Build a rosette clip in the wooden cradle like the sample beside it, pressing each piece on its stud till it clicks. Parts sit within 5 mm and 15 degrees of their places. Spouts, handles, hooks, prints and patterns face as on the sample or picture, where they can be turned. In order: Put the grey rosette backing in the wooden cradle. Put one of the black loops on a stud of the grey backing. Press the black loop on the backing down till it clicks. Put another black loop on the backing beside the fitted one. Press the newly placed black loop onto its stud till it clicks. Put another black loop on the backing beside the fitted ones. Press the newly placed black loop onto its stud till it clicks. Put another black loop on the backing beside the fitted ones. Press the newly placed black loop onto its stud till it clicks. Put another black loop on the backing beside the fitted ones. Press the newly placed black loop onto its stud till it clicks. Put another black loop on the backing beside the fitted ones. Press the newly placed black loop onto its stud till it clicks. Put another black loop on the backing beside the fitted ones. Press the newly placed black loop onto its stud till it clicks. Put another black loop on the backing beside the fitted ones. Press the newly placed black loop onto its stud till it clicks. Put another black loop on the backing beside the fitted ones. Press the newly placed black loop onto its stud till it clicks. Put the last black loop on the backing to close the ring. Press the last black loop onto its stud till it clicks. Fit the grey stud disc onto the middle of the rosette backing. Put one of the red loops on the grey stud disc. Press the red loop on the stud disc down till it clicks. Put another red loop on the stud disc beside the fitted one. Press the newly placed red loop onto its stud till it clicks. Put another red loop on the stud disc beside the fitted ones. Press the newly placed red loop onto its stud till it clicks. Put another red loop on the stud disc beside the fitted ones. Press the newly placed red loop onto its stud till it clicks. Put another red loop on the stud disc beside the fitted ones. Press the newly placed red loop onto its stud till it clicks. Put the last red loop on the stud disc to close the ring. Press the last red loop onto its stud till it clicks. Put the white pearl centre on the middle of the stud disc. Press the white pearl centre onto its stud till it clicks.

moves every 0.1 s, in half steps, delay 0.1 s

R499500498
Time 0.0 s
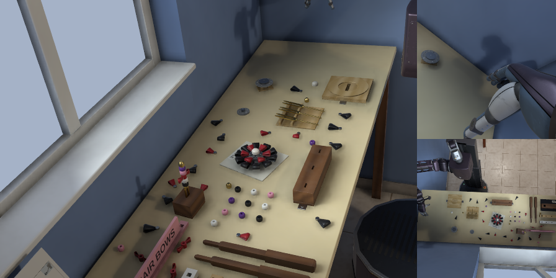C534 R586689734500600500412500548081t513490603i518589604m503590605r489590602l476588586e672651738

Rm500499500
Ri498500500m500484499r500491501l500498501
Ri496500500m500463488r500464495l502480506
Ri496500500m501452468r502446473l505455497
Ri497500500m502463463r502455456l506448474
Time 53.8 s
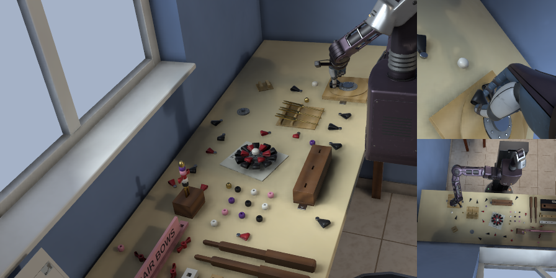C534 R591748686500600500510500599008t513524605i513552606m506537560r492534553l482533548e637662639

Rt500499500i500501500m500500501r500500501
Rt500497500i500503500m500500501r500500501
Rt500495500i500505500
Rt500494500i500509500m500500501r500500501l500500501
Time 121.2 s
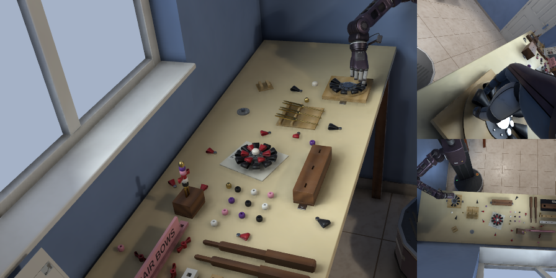C534 R616748682500600499484499401016t513518605i513557605m506537560r492534554l482534549e669685742

hold
R505500496i499504501
R513500495i499505501
R521498494
R526496495
R520488497
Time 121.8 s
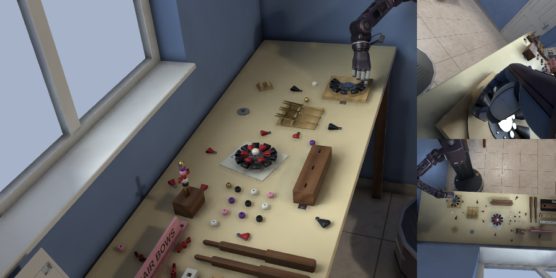C534 R619748682500600499484499401018t512518605i512561606m506537560r492535554l482534549e670685743

R506476498i500499500m500500501r500499501l500499501
R485470506506500500500e488484496
R463474520516500498500m499499502
R453486528524500495500i500499500r500500501
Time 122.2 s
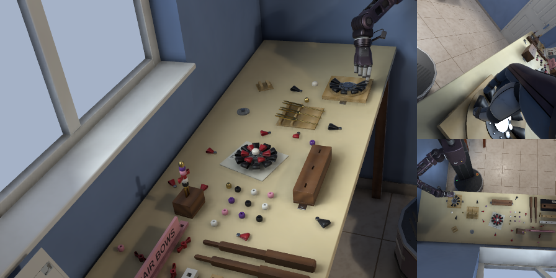C534 R619743682500600502484502401018t513518605i512561606m506537561r492534555l482533549e671683743

R454500526528500494500
R468510516524500495500
R486518508
R498524501
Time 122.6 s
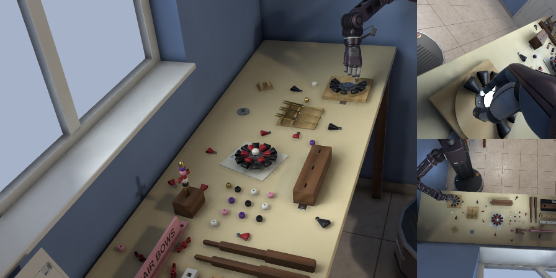C534 R611744688503598517485518403018t513518605i512560606m505536562r492534555l482533550e664682740

R503528497
R500528496
R501532497
R501534502i500504501
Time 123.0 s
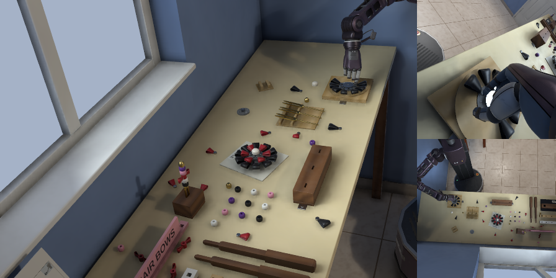C534 R611747687502598517485517403015t513518605i513556604m505536562r492534555l482533550e662683740

Ri500507502
Ri499510503
Ri499512504
Ri499513504
R504524509t500496500i499519503
R504500511i499521503
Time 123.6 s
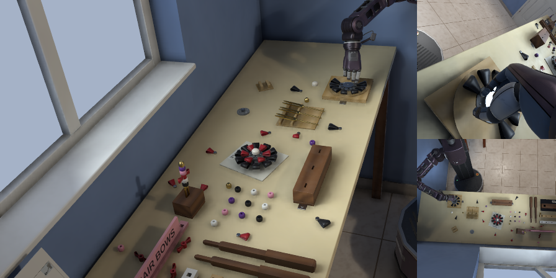C534 R611747686502599516484516403014t513518605i513553603m505536562r492534555l482533550e662683739

R503472507i499523503
R492452484502502499500i499521501
R477442455498504501500i500505500e472478487
R464454426494504502500i500492499e450480474
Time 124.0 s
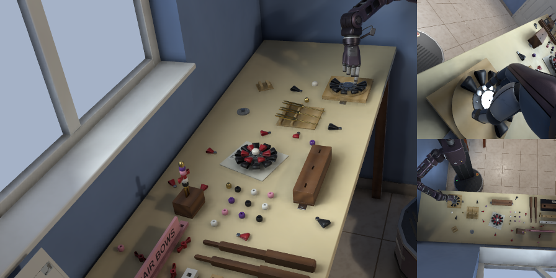C534 R610741686503598517484517403029t512514605i512576606m505536562r492534555l482533550e662682740

R452470413494506502500i500489500
R447484405492508501500i500491499
R447490405492508501500
R448496402493508503500
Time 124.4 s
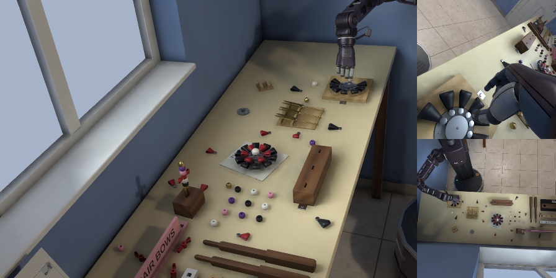C534 R601736669503599512479513403024t512514605i512565605m505536562r492534555l482533550e651679733

R449498404493506503500
R448500402493506503500e439504435
R448504402493506503500e442502430
R448508402493508505500
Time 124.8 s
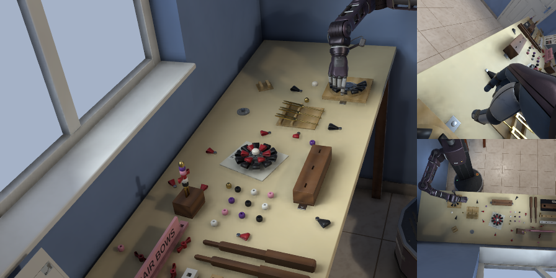C534 R590735651503600508475508403024t512514605i513564605m505536562r492534555l482533550e638681721

R449512404493508505500
R450522408493508503500
R452534413491508504500
R465546436
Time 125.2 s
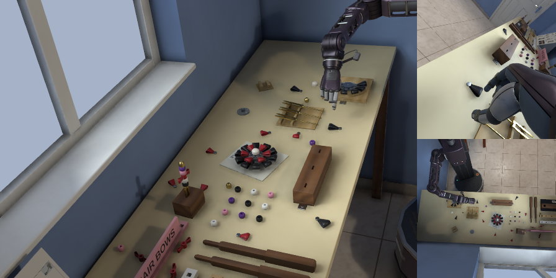C534 R580739632502600503470503405024t512514605i513564605m505536562r492534555l482533550e628683706

R479548461495504504500
R494534483
hold
hold
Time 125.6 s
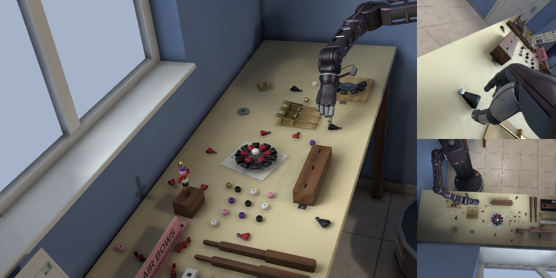C534 R576746625500600500468500405024t512514605i513564605m505536562r492534555l482533550e624690697

hold
R505512492498502501500t500504500i500495500
R510524486494502502500e501510497
R510530486t500504500
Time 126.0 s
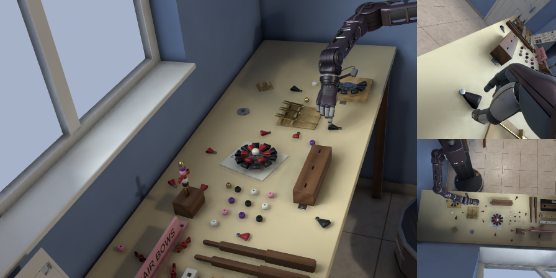C534 R577748624500600499467499406021t513516605i513562605m505536562r492534555l482533550e625690697

R505526492t500505500i500495500
R503522497t500505500
R502512499t500505500i500496500
R502504499t500505500i500495500
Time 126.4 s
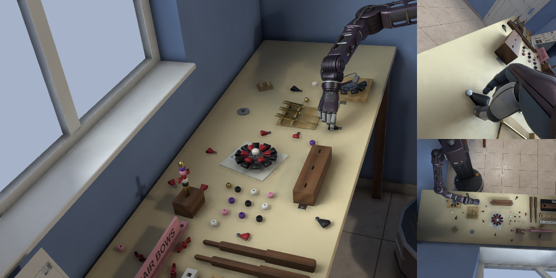C534 R577753623499600497467497406013t513521605i513557605m505536562r492534555l482533550e625693696

Rt500505500
Rt500505500i500495500
Rt500505500
Rt500503499i500496499m500501499r500500499
Rm500501498r500500498l500500499
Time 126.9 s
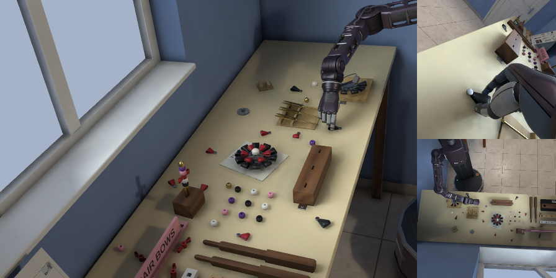C534 R578753623499600497467497406008t513525605i513554606m505536562r492534555l482533550e625693696

hold
R501490497m500500498l500501498
R501472497
R505450507500508500500
R510432526500520500500
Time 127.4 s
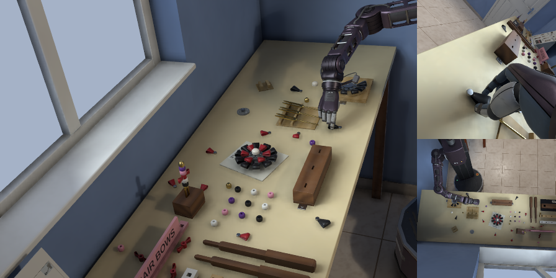C534 R577751623499600497467497406008t513524605i513553605m505537560r492534553l482533548e625692696

R520432552502530499500
R528444579502536499500e535442583
R533462599502540499500
R536476608500540500500
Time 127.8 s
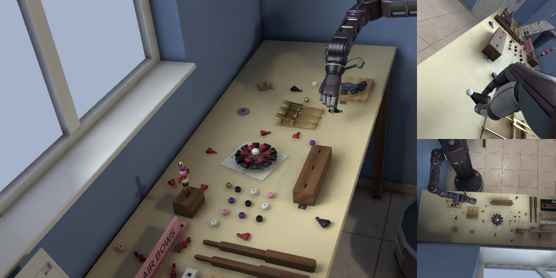C534 R580739632499600498451498413008t513524605i513553605m505537559r492534553l482534548e628682707

R538484612501540497500
R537490610501540497500
R537496610501540497500
R537500610502540499500e581498568
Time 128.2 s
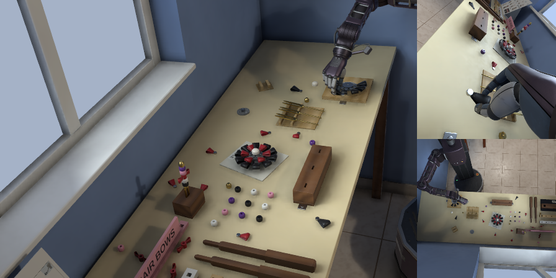C534 R587736654499600499430498429008t513524605i513553605m505537559r492534553l482534548e641679725

R536502613502540499500e586494564
R535504611501540497500
R537512610501540497500
R535520611501540497500
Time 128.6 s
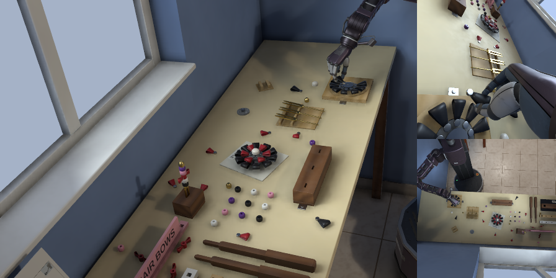C534 R594736676499600499413499450008t513524605i513553605m505537559r492534553l482534548e658678738

R531530593502536499500
R522542569502532499500
R513538536502522499500
R506524515
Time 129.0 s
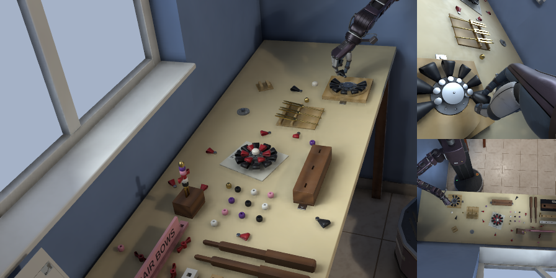C534 R600741695499600500404499473008t513524605i513553605m505537559r492534553l482534548e672681744

hold
hold
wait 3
R500498496
hold
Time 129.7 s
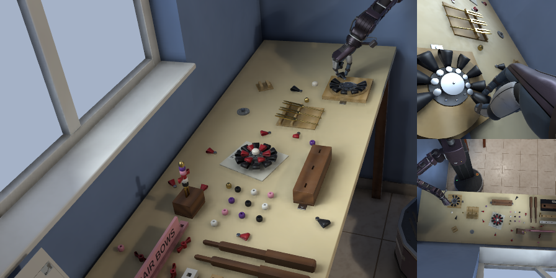C534 R600744697500600500403500478008t513524605i513553605m505537559r492534553l482534548e673682744

hold
R499498498
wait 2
R501508497
R501514497
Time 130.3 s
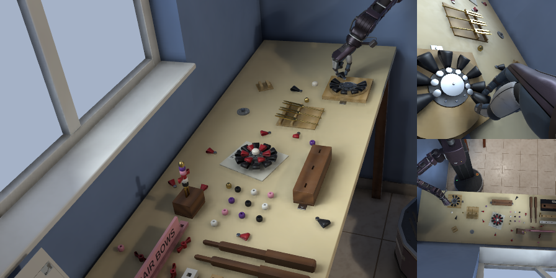C534 R600744697500600500403500478008t513524605i513553605m505537559r492534553l482534548e672682744

R501518497
R501512497
R501508497500502500500
R501504497
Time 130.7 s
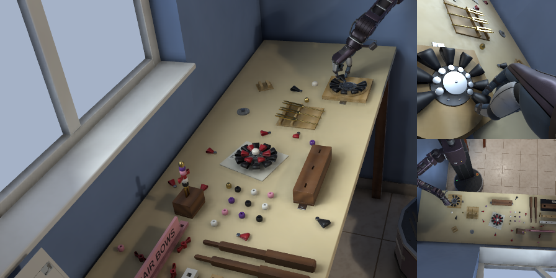C534 R600747696500600500403500478008t513524605i513553605m505537559r492534553l482534548e672683744

R499502498
hold
hold
hold
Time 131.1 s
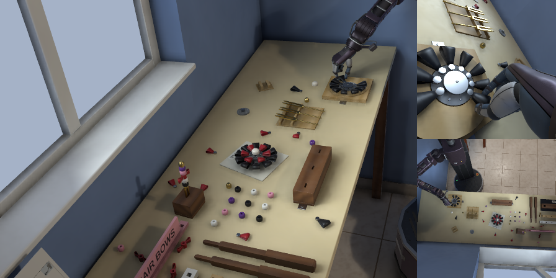C534 R600748696500600500402500478008t512524605i513553605m505537559r492534553l482534548e672683744

Rt500502500i500499500
Rt501500500i500500501
Rt500498500i500502500
Rt500496500i500504500
Rt500494500i500507499m500500501r500500501l500500501
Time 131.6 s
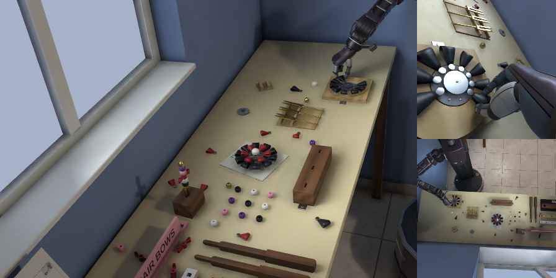C534 R600748696500600500402500478009t513523605i513554606m505537559r492534553l482534548e672683744

Ri500506500m500500502
Rt500497500r500500502
Ri499505500m500500502l500500501
Ri499506500
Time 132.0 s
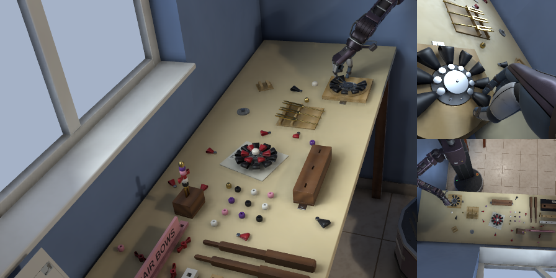C534 R600748696500600500402500478016t512518605i513557605m505537561r492534554l482534548e672683744

hold
R499500503t500501500i499507501l501499501
R497498510
R494498519i499507501
R494496524
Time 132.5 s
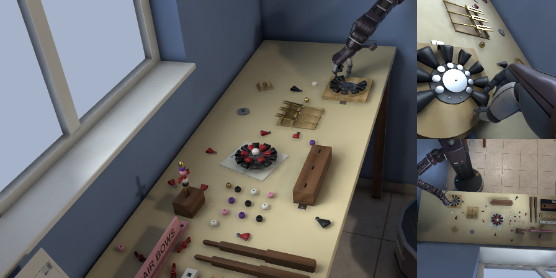C534 R600747698500600500402500478017t512519605i513560605m505537562r492534555l482533550e672683744

R496490517
R500476504i500497500
R509472484502500495500
R525474463503500486500i500496500
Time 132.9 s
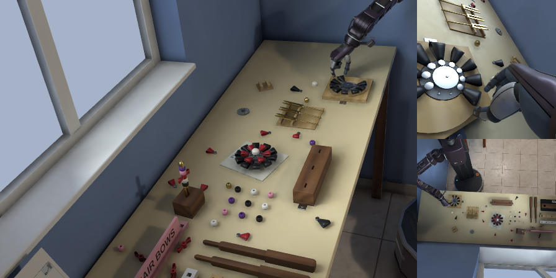C534 R600745700500600500402500478019t512519605i512563606m505537562r492534556l482533550e674682744

R533486451506500476500e469486490
R532498454507500472500
R522510466506500476500
R511520483
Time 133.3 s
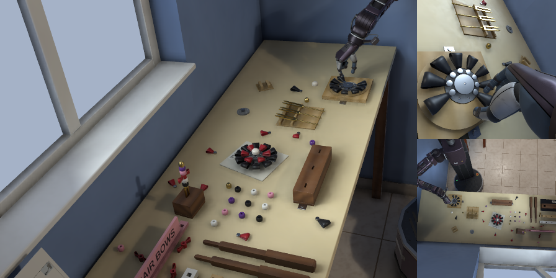C534 R606743693515599504403515479017t512519605i512561606m505537562r492534556l482533550e669680743

R502526495
R499530498
R499528498
R501532497499500498500
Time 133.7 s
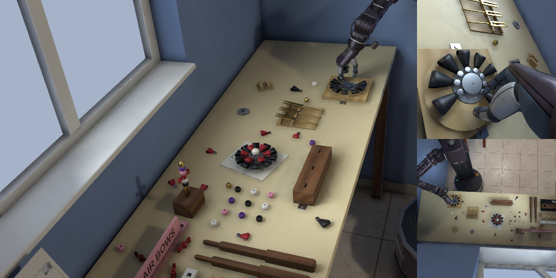C534 R606746691517598504404517479016t512519605i512558605m505537562r492534556l482533550e666681742

R504534499
Ri500505501
Ri500508502
Ri500509503
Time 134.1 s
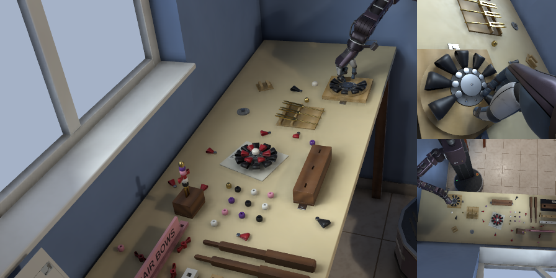C534 R605747691515599504403515479014t512519605i513554603m505537562r492534556l482533550e666681741

Ri500511503
R510522498t500496499i500516503
R512498498i500518503
R506472500502496493500t500496500i501519503
R479454501499486498500i501517502
R446448505500476504500i500504500
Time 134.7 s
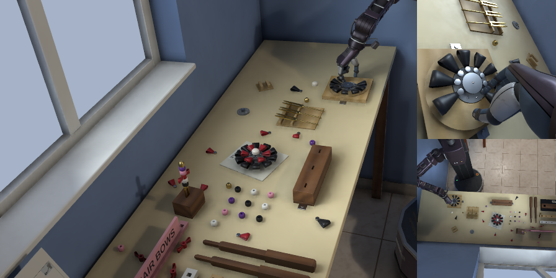C534 R606745692517598504404518478024t512516604i513568606m505537562r492534556l482533550e667681742

R419462507498466507500i499493499
R404478511497462510500i499491499e451488478
R394490512495460510500i499493500
R392496513495460510500i500497500
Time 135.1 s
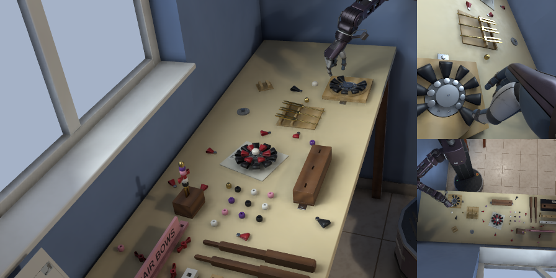C534 R593738693513599505410514460025t512514605i513568605m505537562r492534556l482533550e661678739

R392502513495460510500i500498500
R394506514495462510500
R399514515495462508500
R406522512495464508500
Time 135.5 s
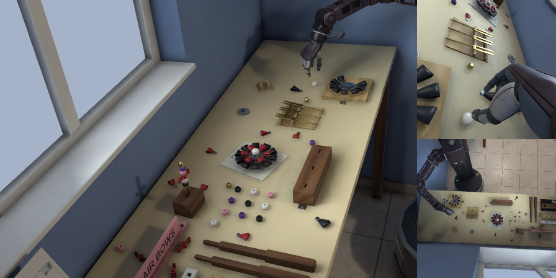C534 R571738696506600504423507437024t512514605i513564605m505537562r492534556l482533550e647681730

R426534509494468507500
R453544505496472506500
R477538502497482503500
R494520500499492503500
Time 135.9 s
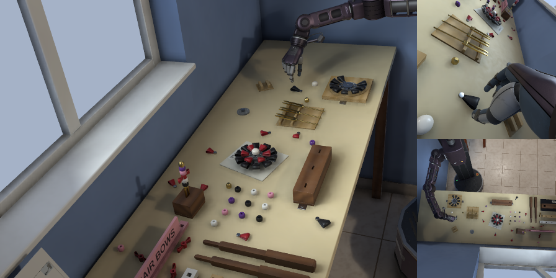C534 R556744698501600500438501421023t512514605i513564605m505537562r492534556l482533550e633689713

R500504500501498502500
hold
hold
R504476500
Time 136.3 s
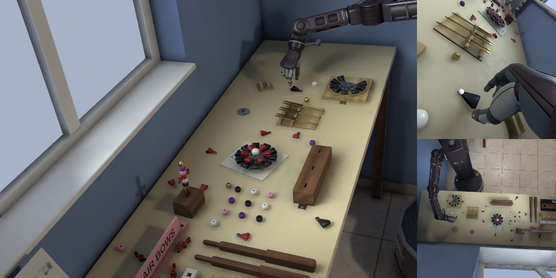C534 R555746698500600499441499419023t512514605i513564605m505537562r492534556l482533550e630691708

R507450502
R511436507
R514442508
R508462505
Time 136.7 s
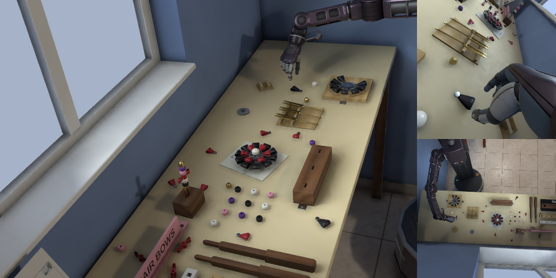C534 R555741699500600500441500419023t512514605i513564605m505537562r492534556l482533550e632688713

hold
hold
hold
hold
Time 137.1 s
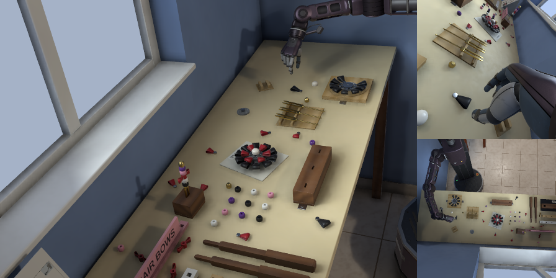C534 R556735700500600500441500419023t512514605i513564605m505537562r492534556l482533550e633686715

hold
R504498499
hold
R504498499
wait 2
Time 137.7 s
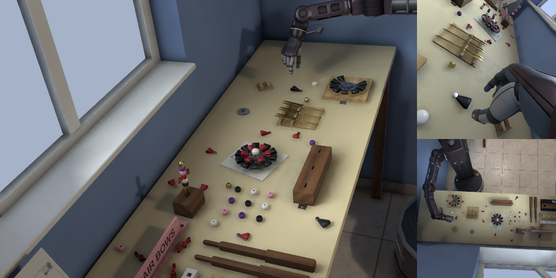C534 R556735700500600500441500419023t512514605i513564605m505537562r492534556l482533550e633686715

hold
B503502501
B507505502
B507505503
hold
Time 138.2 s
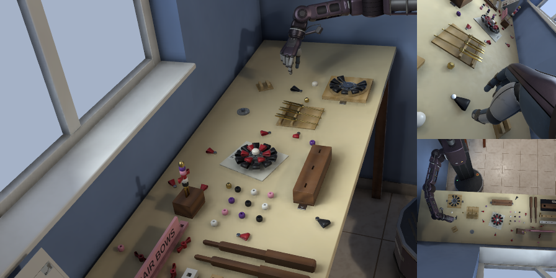C534 R555734699500600500441499419023t512514605i513564605m505537562r492534556l482533550e632686714

hold
hold
hold
hold
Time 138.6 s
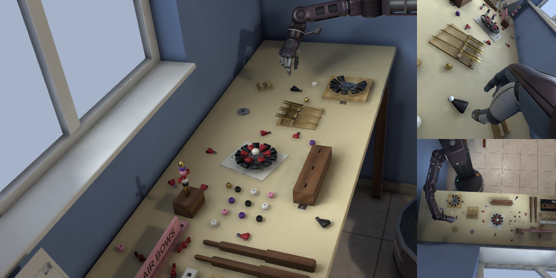C534 R554734698500600500442500419023t512514605i513564605m505537562r492534556l482533550e631685713

R500500496
hold
hold
hold
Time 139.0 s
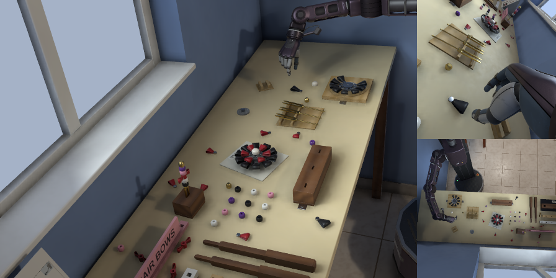C534 R554735698500600500442500419023t512514605i513564605m505537562r492534556l482533550e631686713

hold
R504522500
R506544504
R506560504
R505554502
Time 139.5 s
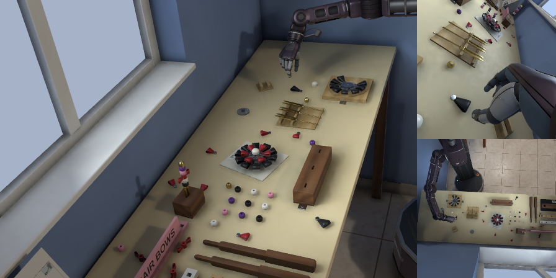C534 R554739698500600500442500419023t512514605i513564605m505537562r492534556l482533550e631688713

R504536499502498499500
hold
R501500497
hold
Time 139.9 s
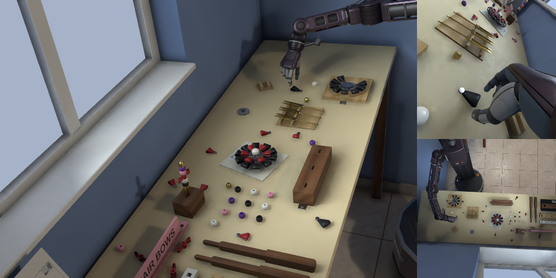C534 R555746699500600500442500418023t512514605i513564605m505537562r492534556l482533550e630692711

hold
R504510488497500503500t500505500i500495500
R507522478495502504500
R507530480t500505500i500494500
R505528490t500505500i500494500
